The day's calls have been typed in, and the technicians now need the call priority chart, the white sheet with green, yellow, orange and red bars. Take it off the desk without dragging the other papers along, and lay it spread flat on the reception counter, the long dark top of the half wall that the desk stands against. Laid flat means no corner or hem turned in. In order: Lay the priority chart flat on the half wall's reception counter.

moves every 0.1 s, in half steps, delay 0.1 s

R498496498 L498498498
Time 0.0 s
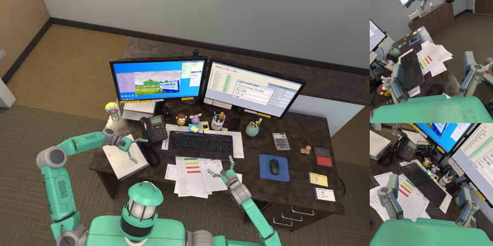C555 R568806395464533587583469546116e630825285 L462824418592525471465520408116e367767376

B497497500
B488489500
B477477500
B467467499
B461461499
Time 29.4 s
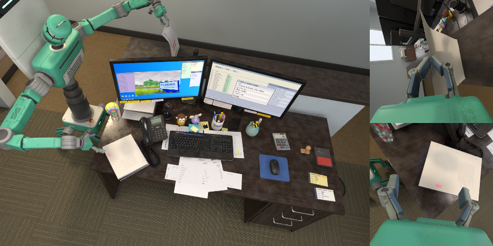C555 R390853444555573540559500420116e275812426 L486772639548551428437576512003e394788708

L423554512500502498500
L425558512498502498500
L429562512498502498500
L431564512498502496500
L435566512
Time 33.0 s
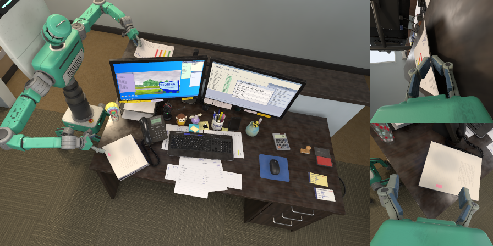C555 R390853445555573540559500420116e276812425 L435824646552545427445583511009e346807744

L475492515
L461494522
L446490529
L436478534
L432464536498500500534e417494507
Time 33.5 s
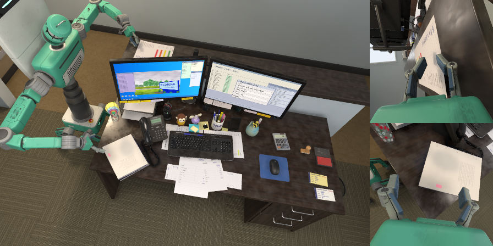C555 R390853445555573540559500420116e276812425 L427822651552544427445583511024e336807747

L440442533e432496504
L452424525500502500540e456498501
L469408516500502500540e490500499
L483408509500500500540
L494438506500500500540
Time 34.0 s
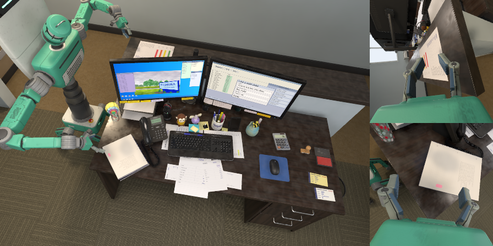C555 R390853445555573540559500419116e276812425 L414807658552544427445583511044e322806748

L498474502500502500540
L498494500500502500540
L498498502500500500535
L498498502
hold
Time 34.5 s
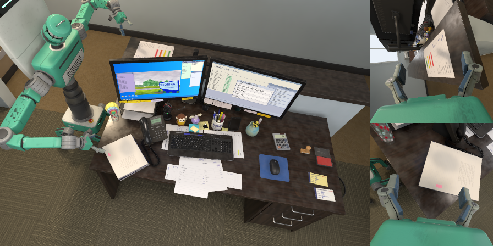C555 R390853445555573540559500420116e276811425 L413799658552544427445583511116e324806748

hold
hold
hold
hold
hold
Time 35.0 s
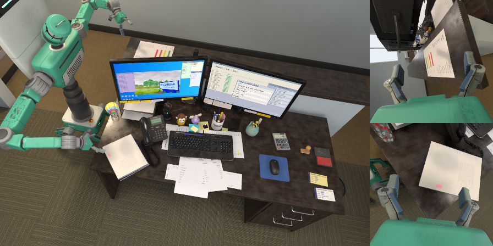C555 R390853445555573540559500420116e276811425 L413799658552544427445583511116e324806748

hold
hold
hold
hold
hold
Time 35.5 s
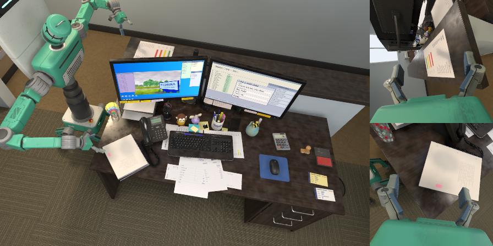C555 R390853445555573540559500420116e276811425 L413799658552544427445583511116e324806748

done
